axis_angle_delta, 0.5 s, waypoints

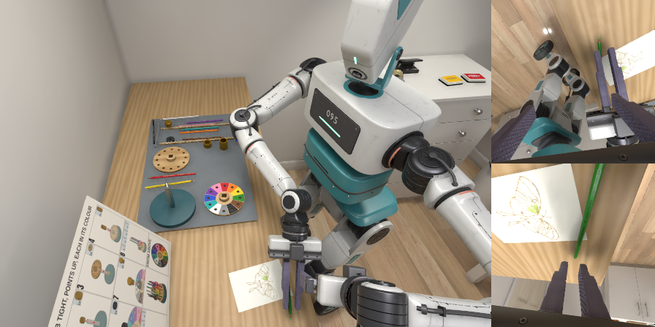R 403 307 882, 32 65 -69, -91 42 -2, 19. L 324 330 997, -25 -43 -87, 87 -50 0, 128. Base. Camera 622 487 1640, -29 -64 -71, -92 39 2

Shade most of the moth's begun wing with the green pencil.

right position: -0.3 0.5 -0.3; rotation: 0.89 0.28 -0.36 1.3
left position: 0.0 0.0 0.0
base: 0.0 0.0 0.0
